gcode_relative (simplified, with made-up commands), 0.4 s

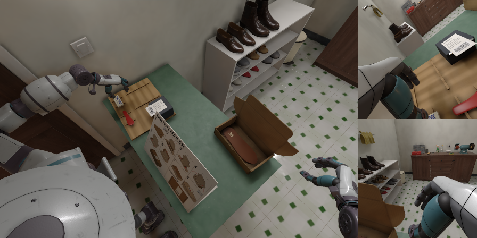R 778 -251 1032, 13 56 -82, 99 -9 9, 50, tips 21 23 153, 30 93 154, 6 93 154. L 379 697 945, 1 8 -100, -100 3 -1, 66, tips 22 -14 153, 30 -101 155, 6 -101 155. Base. Camera 306 -97 1735, 26 44 -86, 79 -61 -7

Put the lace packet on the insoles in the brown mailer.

T1 G91 G1 X0.0 Y0.0 Z0.0 A0.0 B0.0 C0.0 S49.4
T2 G91 G1 X-31.1 Y36.5 Z-4.1 A0.6 B-0.2 C1.4 S66.1
